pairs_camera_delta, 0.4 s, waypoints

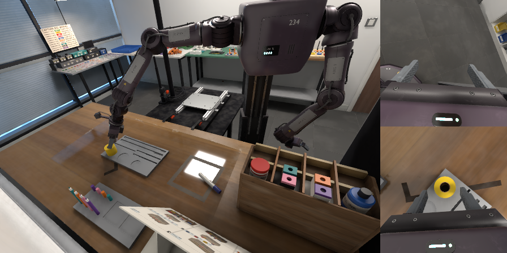R -431 83 944, -39 81 44, -26 -56 79, 72. L 703 131 1138, 75 44 50, 50 13 -86, 110. Base. Camera 1576, -10 -80 -60

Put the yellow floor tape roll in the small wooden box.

R: position x=-16 y=+31 z=+21 rotation rx=-0.2 ry=-0.3 rz=-0.2 | L: position x=+0 y=+0 z=+0 | base forward=+0 left=+0 turn_left=+0.0
